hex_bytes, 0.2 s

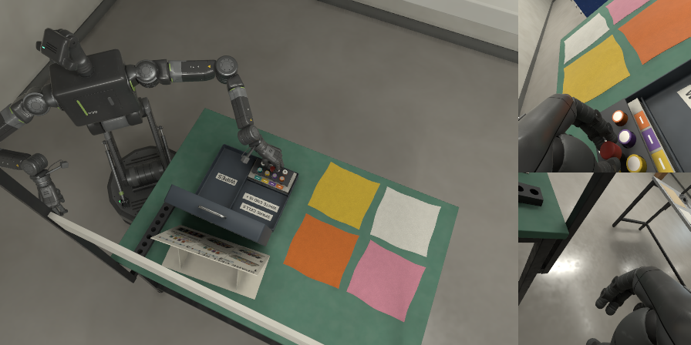R -842 1631 659, 0 100 0, 30 0 -96, 36, tips 15 21 124, 23 72 126, 6 73 126, -10 40 66, -22 39 59. L 42 1661 848, 4 100 -4, -94 5 33, 13, tips 16 -31 124, 24 -60 126, 7 -60 125, -10 -43 56, -22 -42 51. Base. Camera 2564, -1 90 45, 100 1 0

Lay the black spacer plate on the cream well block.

8008008008008008009F18008008008008008008008008008008008008008008007FF7FD82C800800800FEB800800800800800800800800800800800800800800800800800800
